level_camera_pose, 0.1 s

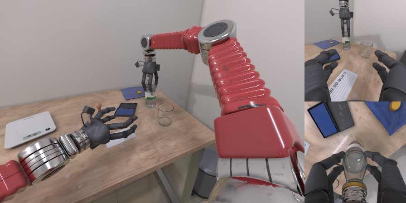R -10 271 664, 0 100 0, 38 0 93, 44, tips 19 -31 146, 18 29 146, -18 29 146, -18 -30 146. L -112 276 376, 54 13 83, 84 0 -54, 94, tips 18 55 146, 18 -55 147, -18 -55 147, -18 56 147. Camera 405, 0 48 88, 100 0 0
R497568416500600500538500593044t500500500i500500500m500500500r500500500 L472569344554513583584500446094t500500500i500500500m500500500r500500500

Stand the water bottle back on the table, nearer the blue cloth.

R497568416500600500538500593029t500510497i500483495m500484496r500517496 L472569344554513583584500446095
